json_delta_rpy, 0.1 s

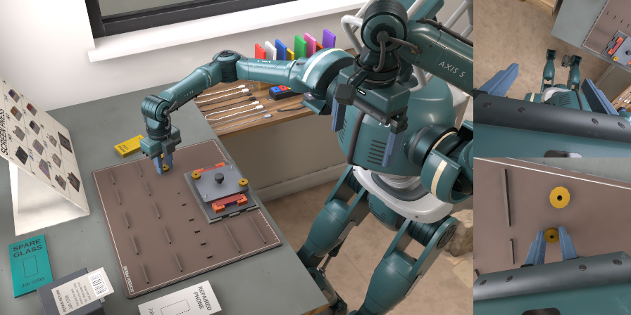R 477 -413 25, 0 0 -100, -98 -21 0, 23. L 347 177 436, 0 0 -100, 0 -100 0, 110. Base. Camera 879 600 936, -42 -65 -64, -83 55 -2

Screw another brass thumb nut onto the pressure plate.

{"right": {"position": {"x": -0.9, "y": 0.5, "z": 8.0}, "rotation": {"roll": 0.0, "pitch": 0.0, "yaw": 2.5}, "grip": 0.17}}
